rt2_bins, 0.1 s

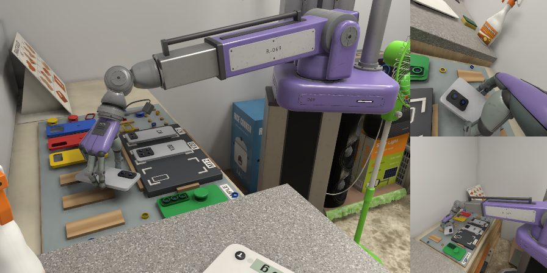R 422 -557 68, 0 0 -100, 97 -25 0, 65, tips 15 6 122, 24 85 123, 6 86 123, -8 29 65, -17 31 57. Base. Camera 1094 -257 526, -89 -8 -45, -9 100 0

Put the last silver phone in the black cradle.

0 126 131 128 128 128 113 119 128 128 128 128 128 128 128 128 128 128 128 128 128 128 128 128 128 128
